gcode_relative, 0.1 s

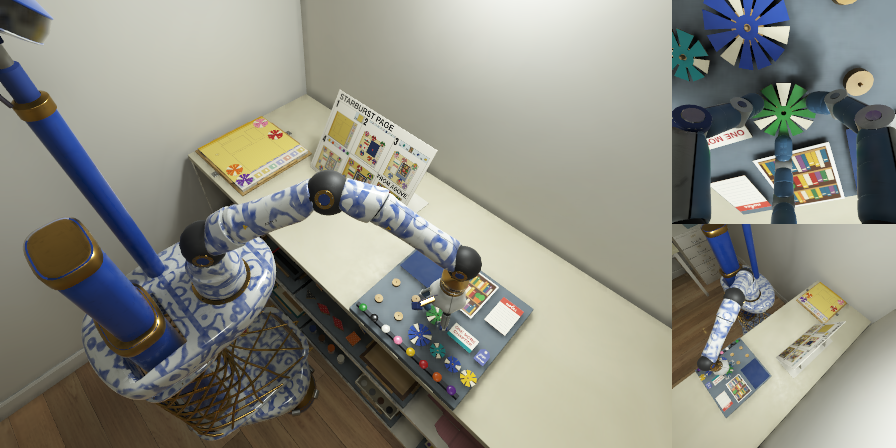R 427 -472 51, 1 0 -100, 78 63 0, 44, tips 0 -29 146, 27 15 146, -27 15 147. Base. Camera -65 -592 983, 42 45 -79, 73 -69 0

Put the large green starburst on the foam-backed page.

G91 G1 X2.2 Y7.7 Z5.0 A0.0 B0.0 C0.0 S29.3
